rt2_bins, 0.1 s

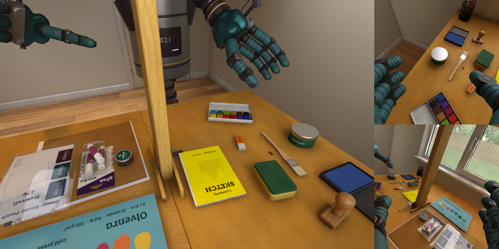R 529 -444 319, 85 53 -7, 52 -78 35, 202, tips 0 -119 232, 37 116 235, 0 116 235, -37 116 235. L 717 159 183, 71 33 -63, 47 -88 6, 150, tips 0 90 232, 37 -88 235, 0 -88 235, -37 -88 235. Camera 1204 -286 413, -77 28 -58, 36 93 -2

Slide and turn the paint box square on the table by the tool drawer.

0 128 128 128 128 128 128 0 128 128 128 128 128 128 128 128 128 128 128 128 122 121 123 127 136 139 65 128 128 128 128 128 128 128 128 128 128 128 128
